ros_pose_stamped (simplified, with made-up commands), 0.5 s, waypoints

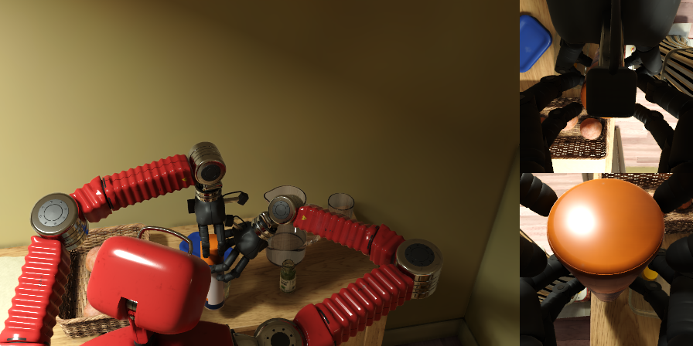R 411 -179 205, 5 75 -65, 100 -6 0, 46, tips 18 -30 145, 18 32 146, -18 31 146, -18 -31 145. L 413 -176 282, -1 0 -100, -100 5 1, 55, tips 18 36 147, 18 -35 146, -18 -35 147, -18 35 146. Camera -652 -38 1333, 76 -18 -62, -23 -97 0
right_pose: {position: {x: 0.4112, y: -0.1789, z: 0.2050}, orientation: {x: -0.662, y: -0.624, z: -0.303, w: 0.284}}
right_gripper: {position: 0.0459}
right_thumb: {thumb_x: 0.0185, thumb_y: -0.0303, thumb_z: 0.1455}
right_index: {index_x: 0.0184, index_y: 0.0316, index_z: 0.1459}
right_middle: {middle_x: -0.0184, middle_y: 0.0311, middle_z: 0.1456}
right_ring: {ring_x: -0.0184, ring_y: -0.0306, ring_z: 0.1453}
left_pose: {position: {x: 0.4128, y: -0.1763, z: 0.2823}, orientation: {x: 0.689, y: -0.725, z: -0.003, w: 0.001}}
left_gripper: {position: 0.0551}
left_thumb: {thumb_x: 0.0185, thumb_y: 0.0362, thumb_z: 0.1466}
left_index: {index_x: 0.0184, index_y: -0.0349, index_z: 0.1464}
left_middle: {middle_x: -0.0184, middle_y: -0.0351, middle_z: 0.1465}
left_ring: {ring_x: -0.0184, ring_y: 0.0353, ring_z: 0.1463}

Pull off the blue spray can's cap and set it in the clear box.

right_pose: {position: {x: 0.4111, y: -0.1790, z: 0.2055}, orientation: {x: -0.661, y: -0.624, z: -0.303, w: 0.285}}
right_gripper: {position: 0.0313}
right_thumb: {thumb_x: 0.0183, thumb_y: 0.0025, thumb_z: 0.1319}
right_index: {index_x: 0.0184, index_y: -0.0171, index_z: 0.1208}
right_middle: {middle_x: -0.0184, middle_y: -0.0176, middle_z: 0.1205}
right_ring: {ring_x: -0.0184, ring_y: 0.0170, ring_z: 0.1206}
left_pose: {position: {x: 0.4127, y: -0.1763, z: 0.2740}, orientation: {x: 0.689, y: -0.725, z: -0.003, w: 0.002}}
left_gripper: {position: 0.0556}
left_thumb: {thumb_x: 0.0185, thumb_y: 0.0349, thumb_z: 0.1466}
left_index: {index_x: 0.0184, index_y: -0.0346, index_z: 0.1464}
left_middle: {middle_x: -0.0184, middle_y: -0.0346, middle_z: 0.1467}
left_ring: {ring_x: -0.0184, ring_y: 0.0349, ring_z: 0.1464}
